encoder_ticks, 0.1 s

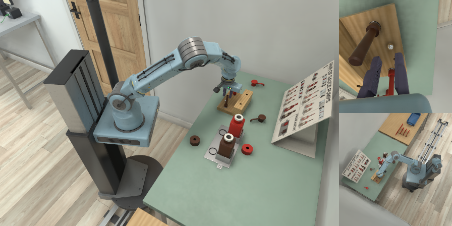R joints 3 49 41 96 -56 60 -26, 560 215 73, 0 0 -100, -90 43 0, 24. Torso joints 569. Base. Camera 434 -776 925, -14 68 -72, 99 15 -4
2080,2601,2515,3141,1416,2727,1755,24,569,0,0,2048

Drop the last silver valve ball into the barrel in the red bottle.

2069,2629,2495,3146,1405,2689,1782,24,569,0,0,2048
